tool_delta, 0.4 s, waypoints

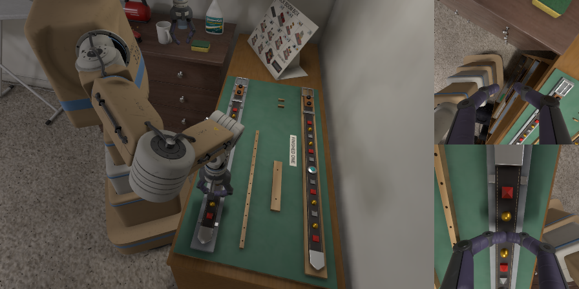R 21 712 396, 0 100 0, -98 0 20, 0, tips 0 -7 130, 0 4 131. L -126 544 1061, 0 100 0, 95 0 31, 25, tips 0 21 146, 0 -20 147. Base. Camera 757, 3 76 65, 100 -4 0

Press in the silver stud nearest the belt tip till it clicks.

R488501516500500500500t500511492i500482487 L501499500500500500499t500500500i500500500 B500500500
